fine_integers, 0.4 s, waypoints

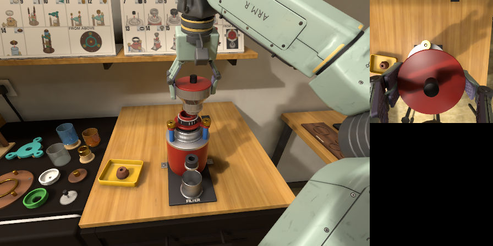R 674 -31 278, 20 1 -98, 7 -100 0, 91. Base. Head -1 35. Camera 244 -1 475, 82 -2 -57, -2 -100 0
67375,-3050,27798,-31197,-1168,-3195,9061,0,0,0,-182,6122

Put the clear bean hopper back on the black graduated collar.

67397,-1851,27698,-31159,-1304,-3199,8503,0,2,-1,-199,6112
